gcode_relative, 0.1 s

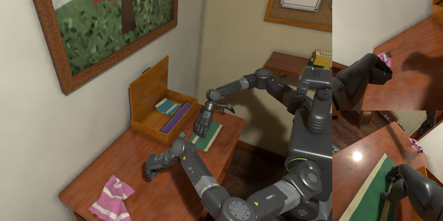R 516 -110 15, 1 1 -100, 1 100 1, 44, tips 14 17 124, 21 76 125, 4 76 125, -13 77 122, -28 79 109. L 589 331 119, 7 2 -100, -96 -26 -7, 0, tips 15 -41 125, 21 -51 126, 4 -50 125, -13 -51 122, -27 -53 109. Camera 237 894 982, 37 -69 -62, -88 -47 0

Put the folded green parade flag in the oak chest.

T1 G91 G1 X0.4 Y0.3 Z0.0 A-0.1 B0.1 C0.0 S43.5
